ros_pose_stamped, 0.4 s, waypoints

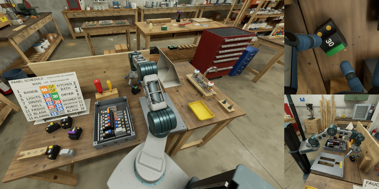R 596 -362 107, 0 0 -100, -14 99 0, 54, tips 0 -36 157, 124 0 138, 0 36 157, -124 0 139. Base. Head -43 46. Camera -1 108 748, 51 -48 -72, -68 -73 0
pose: {position: {x: 0.5963, y: -0.3621, z: 0.1072}, orientation: {x: -0.068, y: 0.998, z: 0.001, w: 0.001}}
gripper: {position: 0.0537}
thumb: {thumb_x: 0.0000, thumb_y: -0.0363, thumb_z: 0.1570}
index: {index_x: 0.1237, index_y: 0.0000, index_z: 0.1384}
middle: {middle_x: 0.0000, middle_y: 0.0363, middle_z: 0.1573}
ring: {ring_x: -0.1236, ring_y: 0.0000, ring_z: 0.1385}
base: {forward: 0.0000, left: 0.0000, turn_left: 0.000}
head: {pan: -0.751, tilt: 0.799}

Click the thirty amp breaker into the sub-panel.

pose: {position: {x: 0.5952, y: -0.3609, z: 0.0642}, orientation: {x: -0.068, y: 0.998, z: 0.002, w: 0.001}}
gripper: {position: 0.0539}
thumb: {thumb_x: 0.0000, thumb_y: -0.0357, thumb_z: 0.1568}
index: {index_x: 0.1239, index_y: 0.0000, index_z: 0.1382}
middle: {middle_x: 0.0000, middle_y: 0.0367, middle_z: 0.1574}
ring: {ring_x: -0.1238, ring_y: 0.0000, ring_z: 0.1385}
base: {forward: -0.0001, left: 0.0000, turn_left: 0.000}
head: {pan: -0.749, tilt: 0.799}
